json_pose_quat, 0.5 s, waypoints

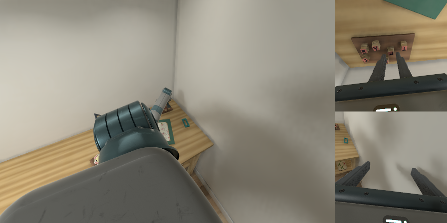R 529 -141 641, 60 57 -57, 79 -52 31, 128. L 365 859 53, -6 42 -91, -99 -15 0, 30. Base. Head 66 46. Camera 88 75 849, 28 63 -72, 91 -41 0
{"right": {"position": [0.529, -0.141, 0.641], "rotation": [0.085, -0.743, -0.482, -0.456], "gripper": 0.128}, "left": {"position": [0.365, 0.859, 0.053], "rotation": [0.141, -0.739, 0.638, 0.164], "gripper": 0.030}, "base": [0.000, 0.000, 0.000], "head": [1.149, 0.801]}

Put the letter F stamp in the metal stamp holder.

{"right": {"rotation": [0.085, -0.743, -0.482, -0.457]}, "left": {"position": [0.365, 0.859, 0.039], "rotation": [0.143, -0.739, 0.638, 0.165]}, "head": [1.147, 0.800]}
